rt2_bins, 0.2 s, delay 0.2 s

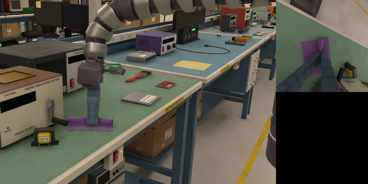R 674 210 13, -17 30 -94, -48 81 35, 2. Camera 59 1024 450, 46 -83 -31, -87 -49 4

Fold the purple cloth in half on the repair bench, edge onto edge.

0 133 120 143 115 121 128 255
